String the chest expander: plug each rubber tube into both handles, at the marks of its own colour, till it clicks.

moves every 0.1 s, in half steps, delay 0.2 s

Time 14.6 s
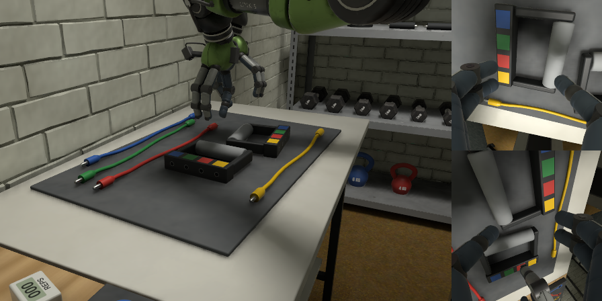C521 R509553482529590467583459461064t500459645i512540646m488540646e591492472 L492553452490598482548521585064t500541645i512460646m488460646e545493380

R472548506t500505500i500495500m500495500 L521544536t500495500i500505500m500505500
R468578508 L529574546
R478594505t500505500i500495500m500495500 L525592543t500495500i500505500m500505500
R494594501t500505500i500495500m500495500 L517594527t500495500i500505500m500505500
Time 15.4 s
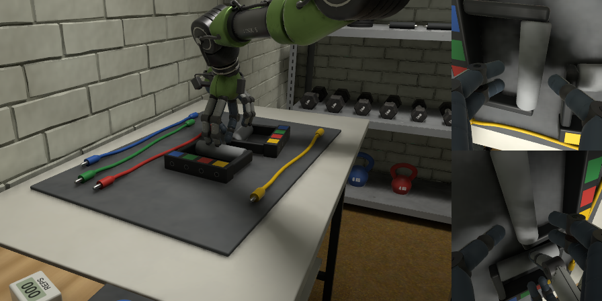C521 R504572483529590466582459462048t500467645i512532646m488532646e583490474 L496572460490598481548521585048t500533645i512468646m488468646e542492386

Rt500505500i500495500m500495500 Lt500497501i500505500m500505500
R501506502t500505500i500495500m500495500 L503516496t500502501i500505500m500505500
R501506502t500505500i500495500m500495500 L503514496i500505500m500505500
Rt500505500i500495500m500501500 L503514496i500505500m500505500
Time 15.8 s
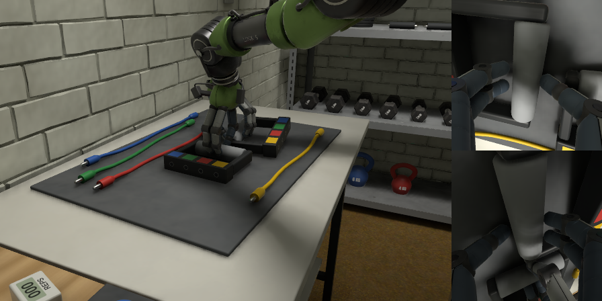C521 R506576482529590467583459461036t500473645i512526646m488526646e583490474 L496576459490598483548520585032t500522644i512473646m488473646e541491387

R502506499t500505500i500501500m500501500 Lt500496500i500506499m500506499
Rt500504500i500501500 L503516496t500480492i500517494m500517494
Rt500506498i500494498m500494498 Lt500467483i500528488m500528488
Rt500520491i500479493m500480494 Lt500465479i500532486m500532486
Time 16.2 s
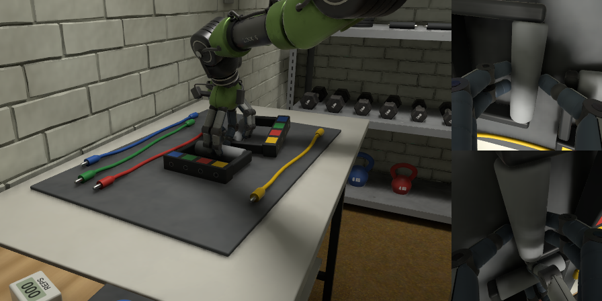C521 R506577483528590467583460461031t500478645i512525647m488527647e582490474 L496576460490598484549519585028t500521644i512476647m488476647e541491387

Rt500532482i500468487m500468488 Lt500466480
Rt500536478i500466485m500466486
R500498500 L502510492t500467481
R502488504 L501500488
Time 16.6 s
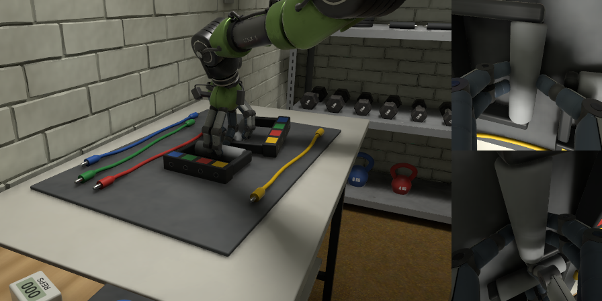C521 R506578483529590467583459461025t500481644i512522646m488525646e582490474 L496577460490598483548520585025t500518642i512476646m488476646e540491388

R507476512500502500500 L496490480
R520462533500514500500 L486476460500514500500
R534456552500530500500 L475466443500532500500
R543460561500546500500 L473464435500552500500
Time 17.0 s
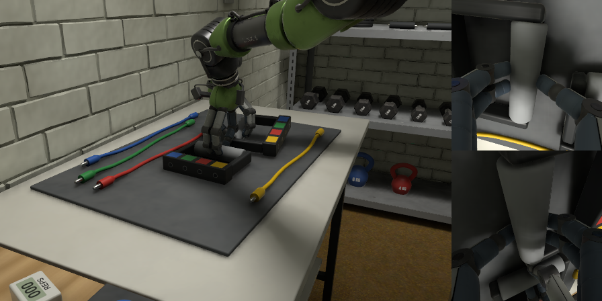C521 R506575485528590466582459460025t500482643i512522646m488525646e584491474 L495576458489598482550521584025t500518642i512476646m488476646e541492386

R544468565500554500500 L472470438500568500500
R541478564502560499500 L475480443500576500500
R538486564501560497500 L475484448500580500500
R538490564501562497500 L475488448498582501500
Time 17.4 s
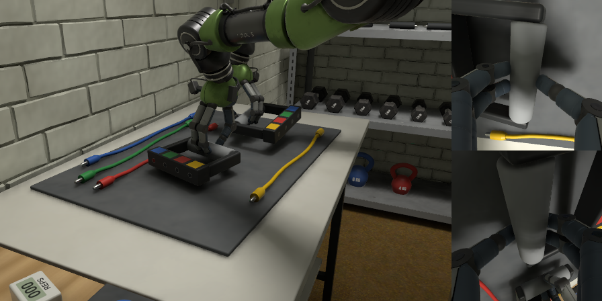C521 R512570493519590460571460442025t500482643i512522646m488525646e591492474 L491571448485598486571520568025t500518642i512476646m488476646e543492382

R539492561499560498500 L474490446498582501500
R541492560500562500500t500534480m500466485 L475492445498582501500
R543494559500560500500 L475492445498580501500
R542496562502562499500 L475494445498580501500
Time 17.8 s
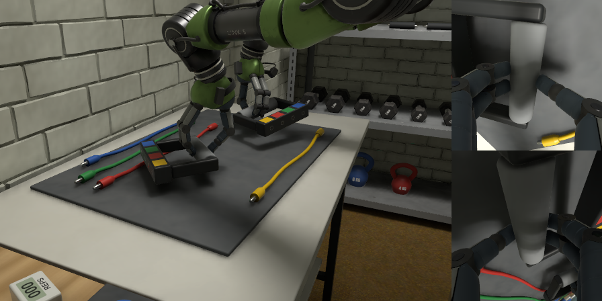C521 R517569504505590456547459421025t500482643i512522646m488525646e596493473 L486570440480598495593520530025t500518642i512476646m488476646e542492381

R542500562501560497500 L475494445498582501500
R539502561499560498500 L474496446500582500500
R539502561500560500500 L474496446500582500500
R539504561500562500500 L474498446500582500500
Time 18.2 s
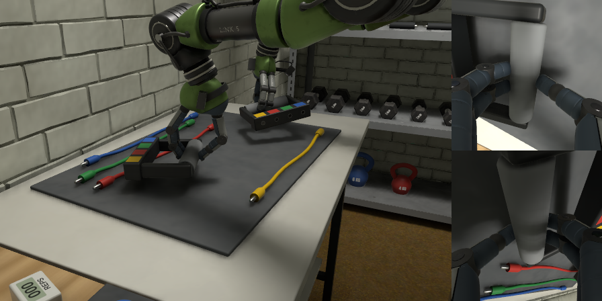C521 R524568514490590457517459410025t500482643i512522646m488525646e601493472 L481569432480598504597521485025t500518642i512476646m488476646e542492380

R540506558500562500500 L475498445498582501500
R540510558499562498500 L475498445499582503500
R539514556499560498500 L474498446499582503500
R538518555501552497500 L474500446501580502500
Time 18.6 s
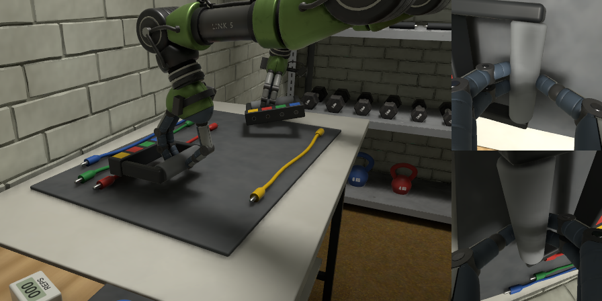C521 R529569524475590463486459410025t500482643i512522646m488525646e603493471 L477569423484598512580520444025t500518642i512476646m488476646e542493379

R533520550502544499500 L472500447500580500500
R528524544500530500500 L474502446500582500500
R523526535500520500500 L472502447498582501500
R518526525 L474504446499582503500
